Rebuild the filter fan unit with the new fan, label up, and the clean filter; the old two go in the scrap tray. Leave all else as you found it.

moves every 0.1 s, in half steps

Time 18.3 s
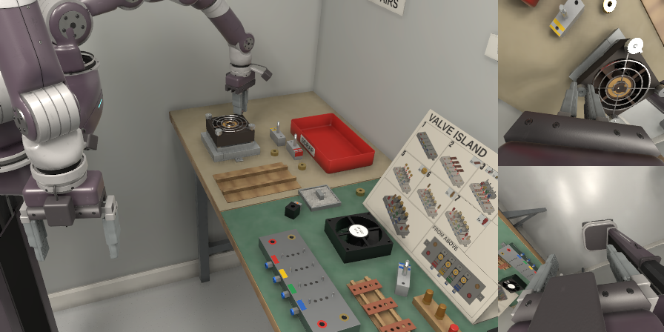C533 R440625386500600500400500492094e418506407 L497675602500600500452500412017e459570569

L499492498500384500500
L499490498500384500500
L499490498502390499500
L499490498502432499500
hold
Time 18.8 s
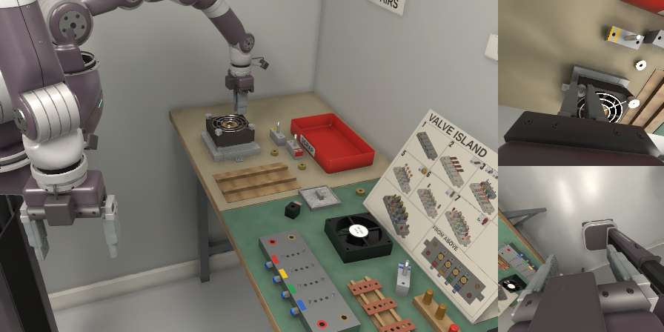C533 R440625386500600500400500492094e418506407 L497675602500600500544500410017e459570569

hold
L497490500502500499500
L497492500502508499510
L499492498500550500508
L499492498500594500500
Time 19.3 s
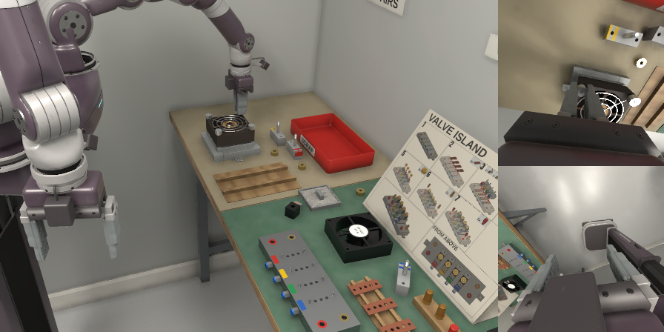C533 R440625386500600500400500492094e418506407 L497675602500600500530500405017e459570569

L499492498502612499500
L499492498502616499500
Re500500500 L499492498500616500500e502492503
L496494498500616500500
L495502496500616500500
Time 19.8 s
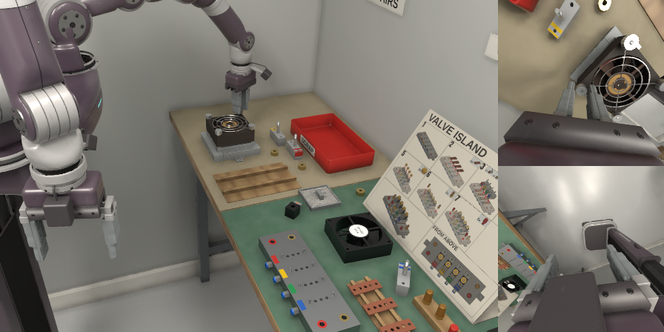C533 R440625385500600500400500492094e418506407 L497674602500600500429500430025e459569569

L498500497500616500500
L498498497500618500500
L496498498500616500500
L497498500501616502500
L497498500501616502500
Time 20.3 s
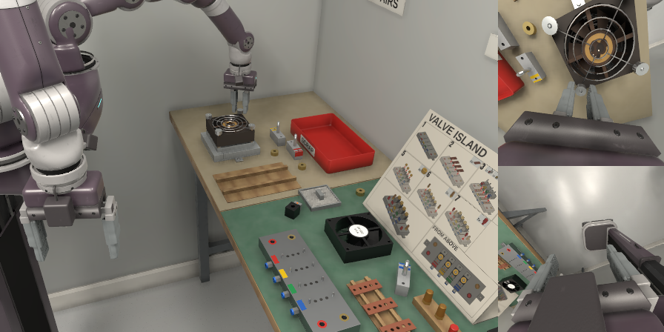C533 R440625385500600500400500492094e418506407 L497674602500600500405500533025e459569569

L498500497500618500500
L499500498500618500500
L499498498500616500500
L496498498500616500500
L497498500502616499500
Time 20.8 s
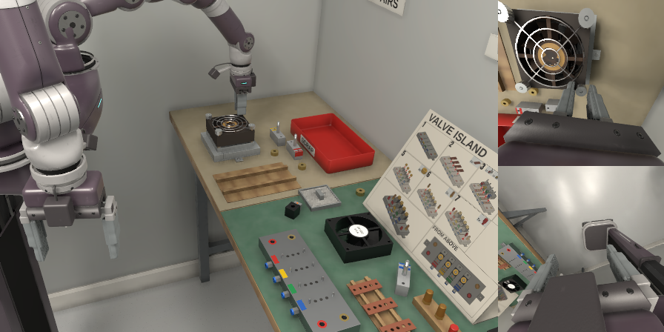C533 R440625385500600500400500492094e418506407 L497674602500600500488500599025e459569569

L499498498502616499500
L499498498501616502500
L499498498501616502500
L499498498500616500500
L497498500500616500500
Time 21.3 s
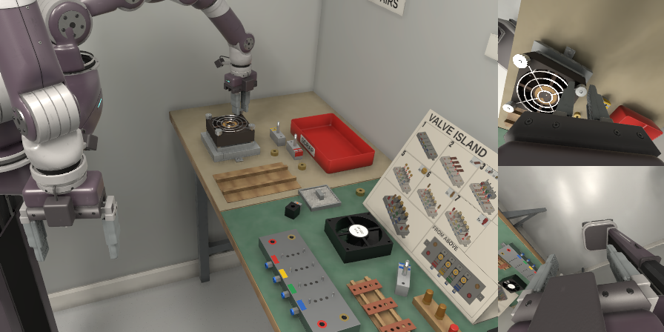C533 R440625385500600500400500492094e418506407 L497675602500600500584500554025e459570569

L497498500502616499500
L497498500502616499500
L499496498500618500500
L499496498500600500474
L499498498500518500500
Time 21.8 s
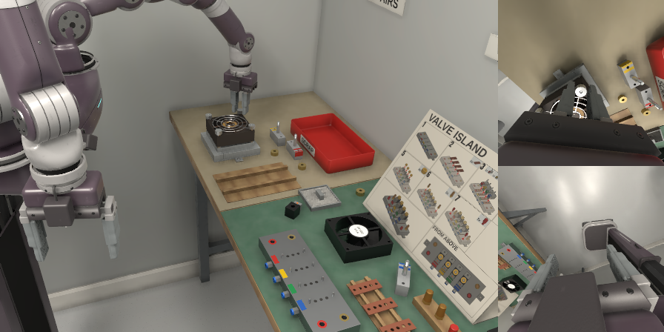C533 R440625385500600500400500492094e418506407 L497675602500600500588500453018e459570569

L497498500500430500500
L497498500500390500500
L497498500500384500500
L499498498500384500500
L499498498500384500500
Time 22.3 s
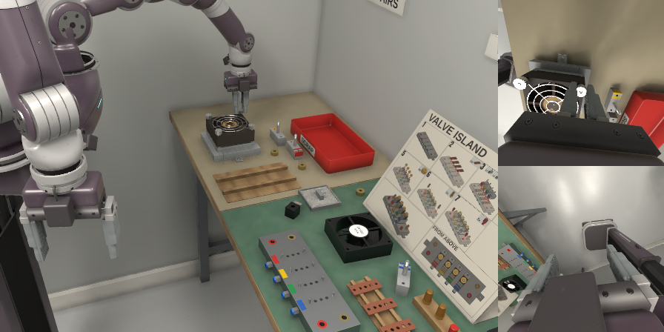C533 R440625385500600500400500492094e418506407 L497675602500600500591500541018e459570569

L499498498500384500500
L497498500500382500500
L497498500500382500500
L499498498500384500500
L499498498502384499500
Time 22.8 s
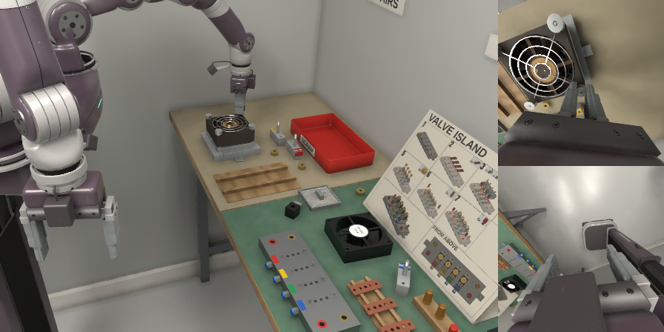C533 R440625385500600500400500492094e418506407 L497675602499600500503500600018e459570569

L499498498500384497500
L499498498499384498500
L499498498499384498500
L497498500499382498500
L497498500499384498500
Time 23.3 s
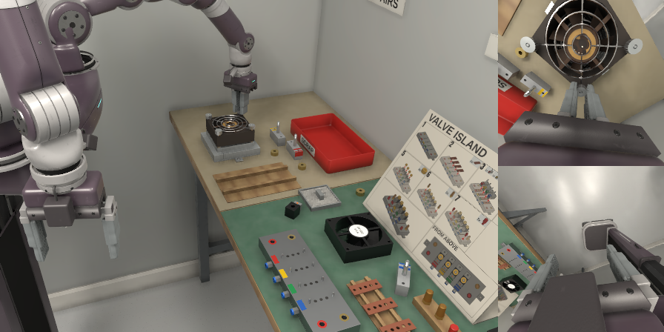C533 R440625385500600500400500492094e418506407 L497675602500600500412500547017e459570569

L497496500499384498500
L497496500499384498500
L497496500499384498500
L497494500500382500500
L497494500500382500500
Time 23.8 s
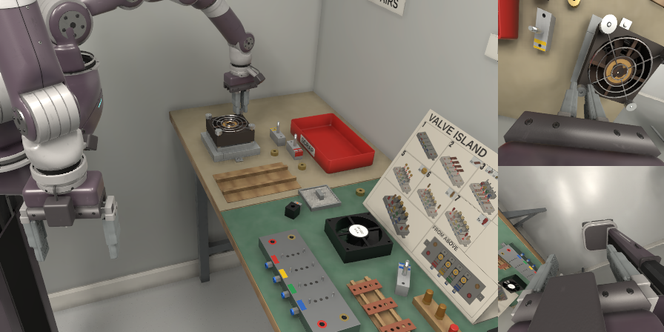C533 R440625385500600500400500492094e418506407 L497675602500600500419500441017e459570569

L497494500500384500500
L497492500500384500500
L497492500500384500500
L497492500500382500500
L497492500500392500500
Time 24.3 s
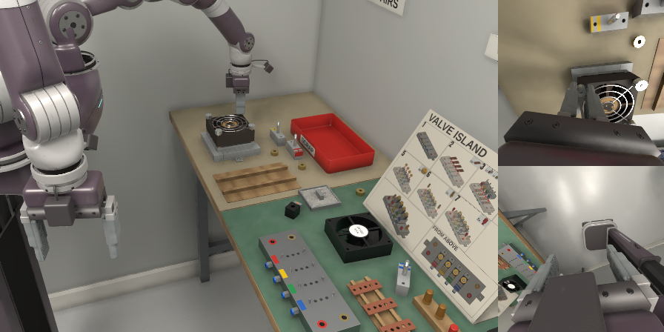C533 R440625386500600500400500492094e418506407 L497674602500600500517500401017e459569569

L497492500500434500500
L496492498500476500500
hold
hold
Re500500500 L496492498502550499510e504492502
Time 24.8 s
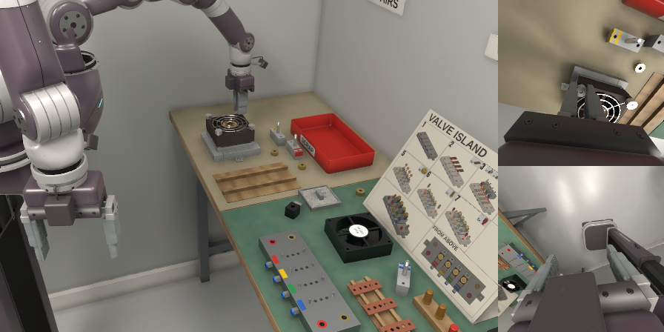C533 R440625386500600500400500492094e418506407 L497674602500600500546500411017e459569569

L496492498502600499508e504494502
L496494498500618500500e500498500
L499498498501618502500
L502500499501618502500
L499500498500616500500
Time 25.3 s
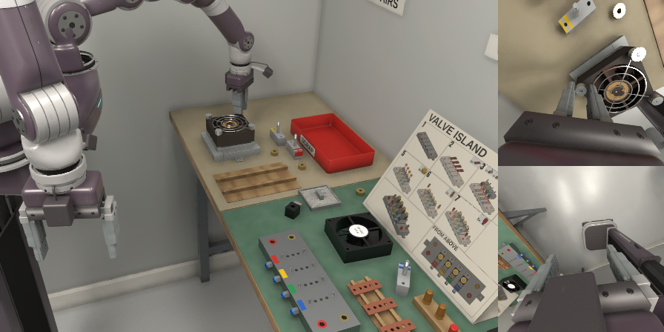C533 R440625385500600500400500492094e418506407 L497674602500600500446500416025e459569569

L497498500500616500500
L496498498500616500500
L498498497500616500500
L499498498500616500500
L499498498501616502500
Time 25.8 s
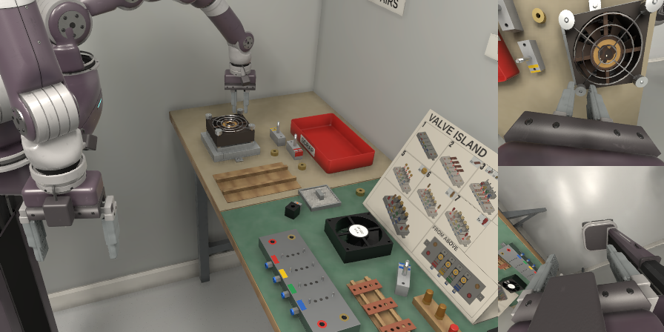C533 R440625385500600500400500492094e417506407 L497674602500600500401500511025e459569569

L499498498501616502500
L499498498500618500500
L497498500500618500500
L497498500500616500500
L497498500500616500500
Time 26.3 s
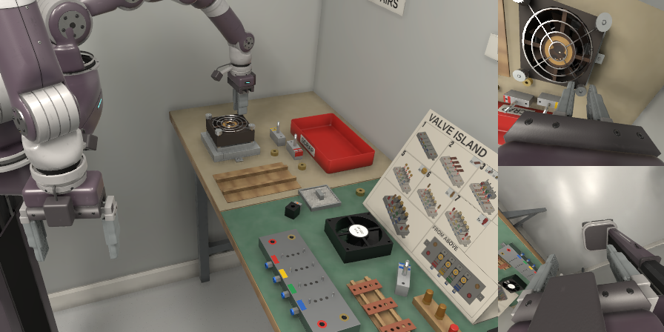C533 R440625385500600500400500492094e417506407 L497674602500600500467500594025e459569569

L499498498502616499500
L499498498502616499500
L498498497501616502500
L496498498501616502500
L497498500500616500500
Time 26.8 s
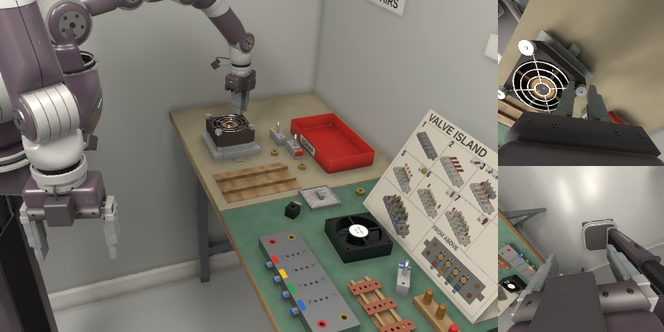C533 R440625385500600500400500492094e418506407 L497674602500600500570500572025e459569569

L497498500500616500500
L499498498500616500500
L499498498502616499500
L499498498502616499500
L499498498500600500474
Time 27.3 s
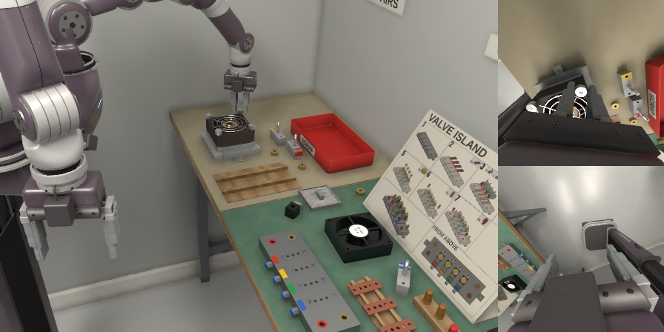C533 R440625385500600500400500492094e418506407 L497675602500600500595500469025e459570569

L497498500500518500500
L497496500500430500500
L497496500500390500500
L497496500500382500500
L497496500500384500500
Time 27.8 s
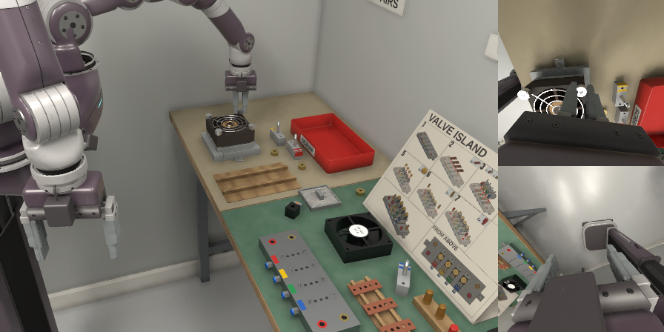C533 R440625385500600500400500492094e417506407 L497675602500600500598500520017e459570569

L497496500500384500500
L497496500500384500500
L497496500500384500500
L497496500502382499500
L497496500502384499500
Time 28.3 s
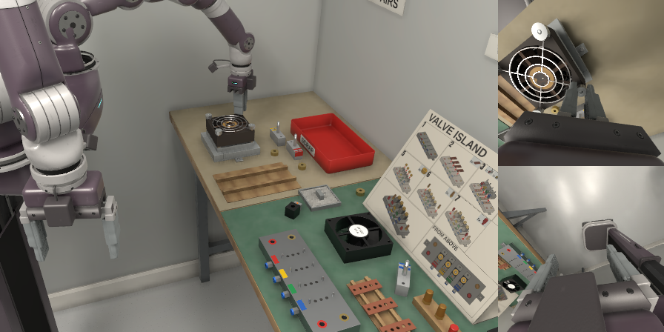C533 R440625385500600500400500492094e417506407 L497675602500600500525500597017e459570569

L497496500499384498500
L497496500499384498500
L496496498500382500500
Re498500501 L496496498500384500500e505494504
L496496498499384498500
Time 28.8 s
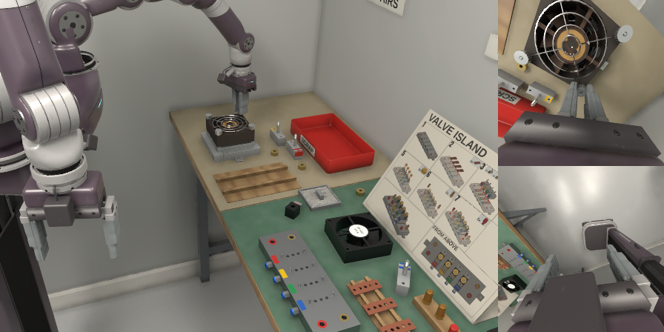C533 R440625386500600500400500492094e417506407 L497675602500600500424500565017e459569569

L496496498499384498500
L496494498499384498500
L498494497499384498500
L498494497499382498500
L499494498499382498500
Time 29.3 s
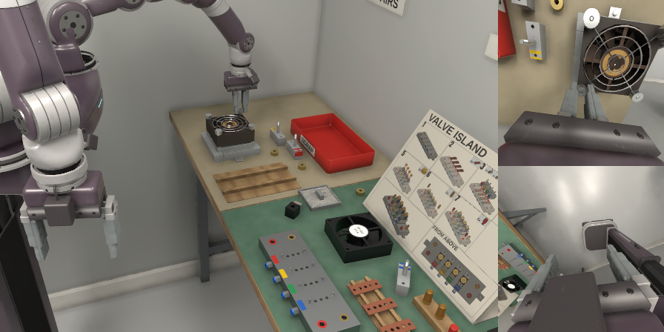C533 R440625386500600500400500492094e417506407 L497675602500600500408500460017e459569569

L499492498499384498500
L499492498500384500500
L499492498500384500500
L499490498499384498500
L499490498500384500500
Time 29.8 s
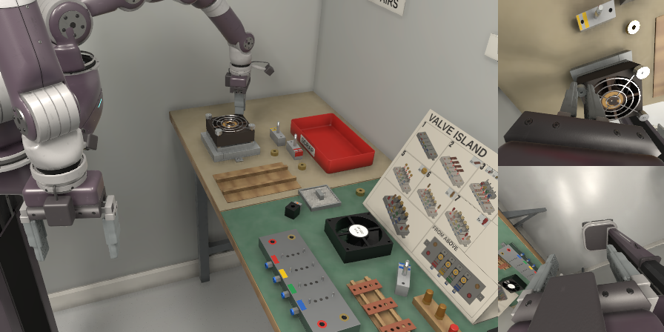C533 R440625386500600500400500492094e417506407 L497674602500600500495500400017e459569569

L499490498500392500500
L499492498502434499500
L499492498502476499500
hold
hold
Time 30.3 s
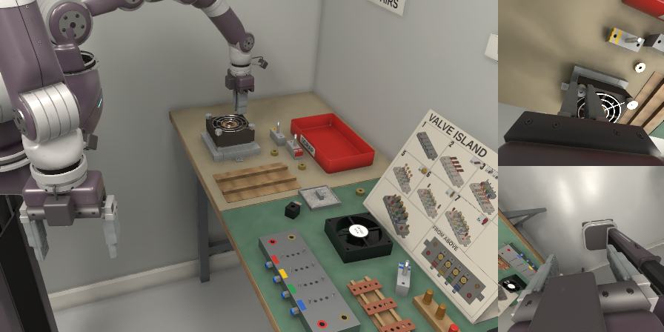C533 R440625386500600500400500492094e417506407 L497674602500600500546500411017e459569569

L499492498502550499510
L499492498502600499508
L496492498500616500500
L495500496501616502500
L499500498500616500500
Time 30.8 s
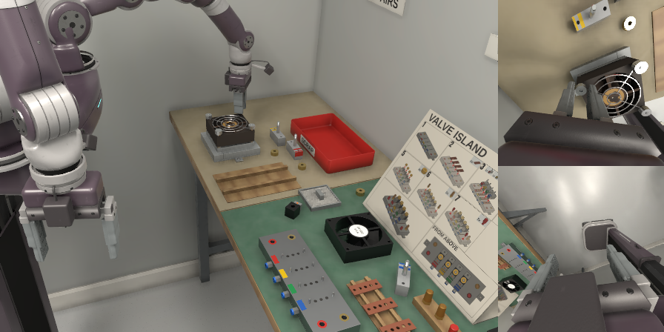C533 R440625385500600500400500492094e417506407 L497674602500600500466500406025e459568569

L499500498500616500500
L497500500500616500500
L496498498500616500500
L496496498500616500500
L499498498500616500500
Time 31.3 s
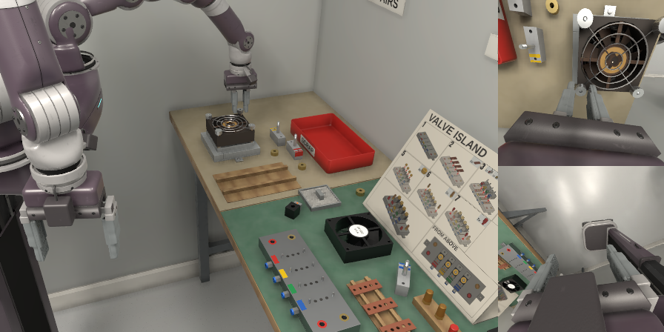C533 R440625385500600500400500492094e417506407 L497674602500600500401500489025e459569569

L499498498501616502500
L499498498502616499500
L499498498500616500500
L497498500501618502500
L497498500500616500500
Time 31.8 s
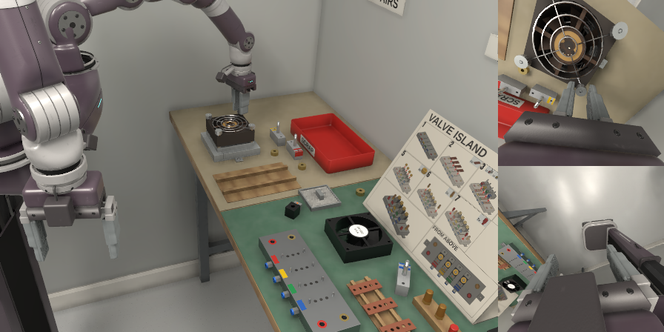C533 R440625385500600500400500492094e417506407 L497674602500600500447500584025e459569569

L496498498500616500500
L498498497500618500500
L499498498500616500500
L499498498502616499500
L497498500502616499500
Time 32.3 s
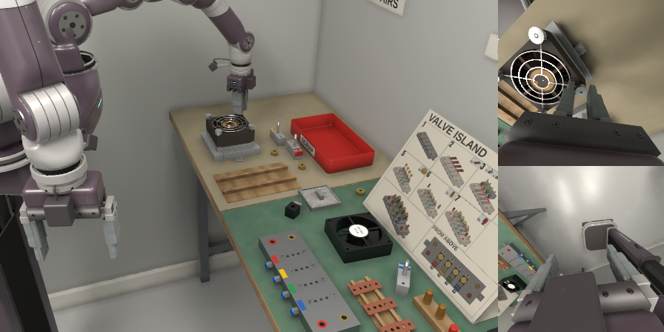C533 R440625385500600500400500492094e417506407 L497674602500600500552500585025e459569569

L497498500501616502500
L497498500501616502500
L499498498502618499500
L499498498502618499500
L498498497500616500500
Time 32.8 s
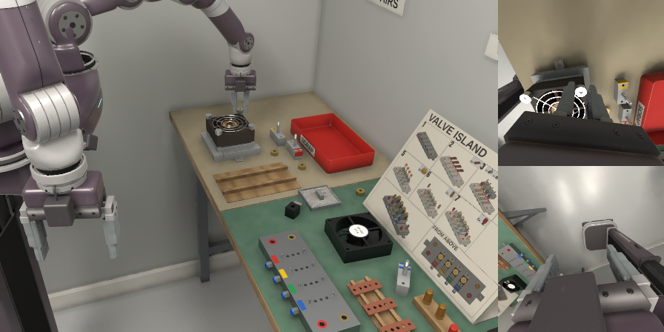C533 R440625385500600500400500492094e417506407 L497674602500600500600500490025e459569569

L499498498500600500474
L497498500500518500500
L497498500500430500500
L497498500500390500500
L497498500500382500500
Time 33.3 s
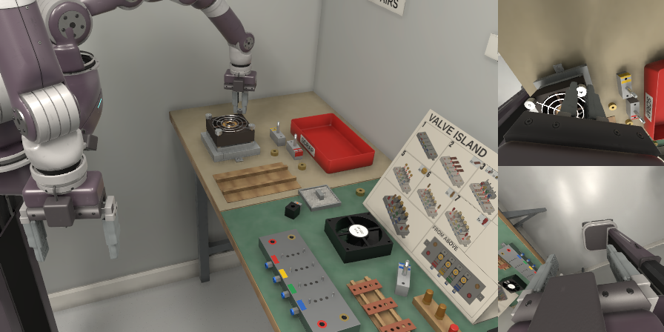C533 R440625385500600500400500492094e417506407 L497674602500600500600500497017e459569569

L497498500500382500500
L497498500500384500500
L497498500499384498500
L497498500499382498500
L497498500500384500500
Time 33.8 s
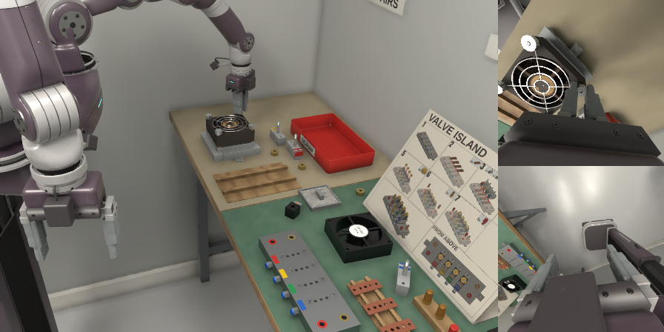C533 R440625385500600500400500492094e417506407 L497674602500600500546500589017e459570569

L497498500500384500500
L497498500500384500500
L496498498500384500500
Re498500501 L496498498500382500500e504494502
L496498498500382500500
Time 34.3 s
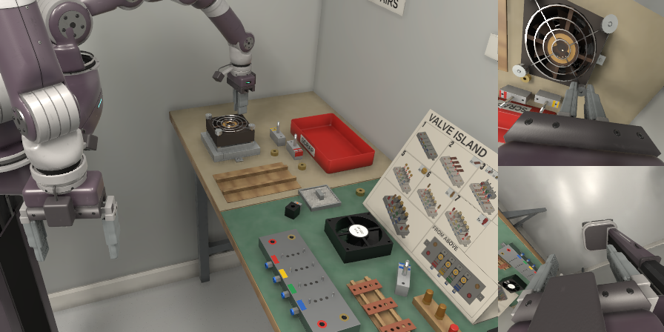C533 R440625385500600500400500492094e417506408 L497674602500600500440500580017e459569569

L496498498499384498500
L496496498499384498500
L498496497500384500500
L498496497500384500500
L498494497499384498500
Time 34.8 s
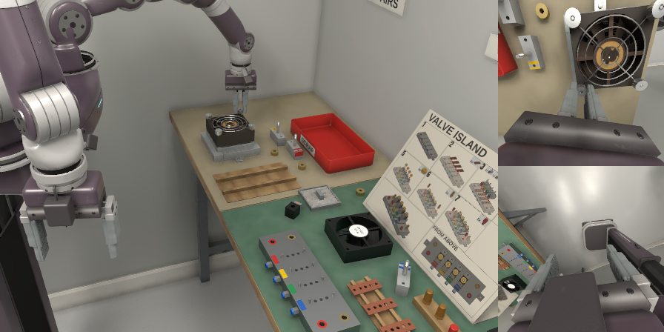C533 R440625386500600500400500492094e417506408 L497674602500600500402500482017e459569569

L498494497499384498500
L498494497499384498500
L499492498499382498500
L499492498500382500500
L499492498500384500500
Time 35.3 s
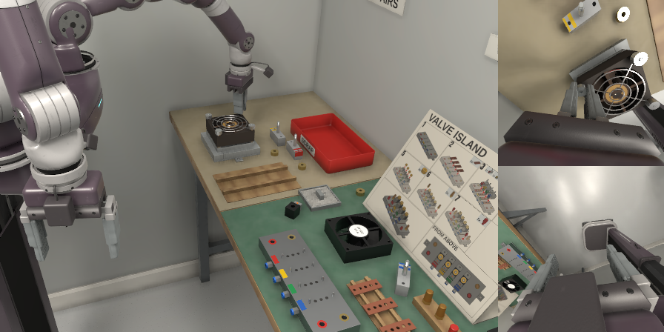C533 R440625386500600500400500492094e417506408 L497674602500600500473500404017e459569569

L499492498502384499500
L499492498502392499500
L499492498500432500500
hold
hold
